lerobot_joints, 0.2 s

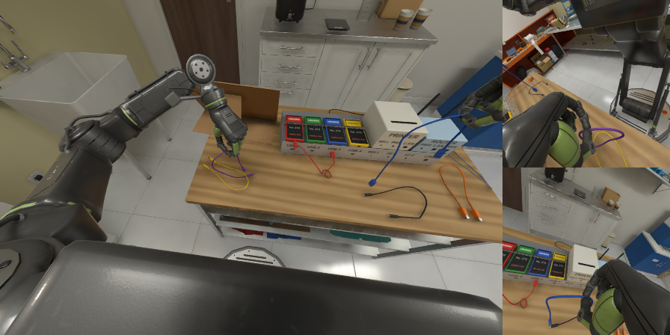R joints 96 86 -65 118 81 -87 55, 418 -392 363, 7 17 -98, 93 -36 0, 0, tips 18 36 106, 20 49 108, 7 45 63, -10 43 56, -22 42 51. L joints 68 35 -62 93 111 -98 -58, 394 114 198, -16 9 -98, 51 86 0, 0, tips 18 -36 106, 21 -48 108, 7 -45 63, -10 -43 56, -22 -41 51. Torso joints 467. Base. Head 7 57. Camera 93 7 602, 54 7 -84, 12 -99 0
{"right_j1.pos": 96.3, "right_j2.pos": 86.3, "right_j3.pos": -65.5, "right_j4.pos": 118.0, "right_j5.pos": 80.9, "right_j6.pos": -86.9, "right_j7.pos": 54.7, "right_grip.pos": 0, "right_thumb_x.pos": 17.5, "right_thumb_y.pos": 35.7, "right_thumb_z.pos": 106.3, "right_index_x.pos": 19.5, "right_index_y.pos": 49.2, "right_index_z.pos": 107.7, "right_middle_x.pos": 6.9, "right_middle_y.pos": 45.3, "right_middle_z.pos": 62.7, "right_ring_x.pos": -9.9, "right_ring_y.pos": 42.8, "right_ring_z.pos": 56.1, "right_little_x.pos": -21.9, "right_little_y.pos": 42.0, "right_little_z.pos": 51.0, "left_j1.pos": 68.4, "left_j2.pos": 35.2, "left_j3.pos": -61.6, "left_j4.pos": 92.8, "left_j5.pos": 111.0, "left_j6.pos": -98.1, "left_j7.pos": -58.1, "left_grip.pos": 0, "left_thumb_x.pos": 18.1, "left_thumb_y.pos": -36.2, "left_thumb_z.pos": 106.3, "left_index_x.pos": 20.9, "left_index_y.pos": -48.1, "left_index_z.pos": 107.7, "left_middle_x.pos": 6.7, "left_middle_y.pos": -44.8, "left_middle_z.pos": 62.7, "left_ring_x.pos": -10.3, "left_ring_y.pos": -43.4, "left_ring_z.pos": 55.7, "left_little_x.pos": -22.1, "left_little_y.pos": -41.5, "left_little_z.pos": 50.6, "t1.pos": 466.5, "forward.pos": 0.0, "left.pos": 0.0, "turn_left.pos": 0.0, "pan.pos": 7.0, "tilt.pos": 56.8}

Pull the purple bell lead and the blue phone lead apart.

{"right_j1.pos": 96.3, "right_j2.pos": 86.3, "right_j3.pos": -65.5, "right_j4.pos": 118.0, "right_j5.pos": 81.0, "right_j6.pos": -86.9, "right_j7.pos": 54.7, "right_grip.pos": 0, "right_thumb_x.pos": 18.4, "right_thumb_y.pos": 40.9, "right_thumb_z.pos": 104.2, "right_index_x.pos": 20.7, "right_index_y.pos": 43.6, "right_index_z.pos": 104.1, "right_middle_x.pos": 6.9, "right_middle_y.pos": 45.0, "right_middle_z.pos": 62.7, "right_ring_x.pos": -10.0, "right_ring_y.pos": 42.9, "right_ring_z.pos": 55.7, "right_little_x.pos": -21.3, "right_little_y.pos": 41.2, "right_little_z.pos": 51.6, "left_j1.pos": 68.4, "left_j2.pos": 35.2, "left_j3.pos": -61.6, "left_j4.pos": 92.8, "left_j5.pos": 111.0, "left_j6.pos": -98.1, "left_j7.pos": -58.0, "left_grip.pos": 0, "left_thumb_x.pos": 17.9, "left_thumb_y.pos": -41.3, "left_thumb_z.pos": 104.0, "left_index_x.pos": 20.9, "left_index_y.pos": -43.2, "left_index_z.pos": 104.2, "left_middle_x.pos": 6.7, "left_middle_y.pos": -44.8, "left_middle_z.pos": 63.0, "left_ring_x.pos": -10.6, "left_ring_y.pos": -43.3, "left_ring_z.pos": 55.9, "left_little_x.pos": -21.5, "left_little_y.pos": -41.4, "left_little_z.pos": 51.0, "t1.pos": 466.5, "forward.pos": 0.0, "left.pos": 0.0, "turn_left.pos": 0.0, "pan.pos": 7.0, "tilt.pos": 56.8}
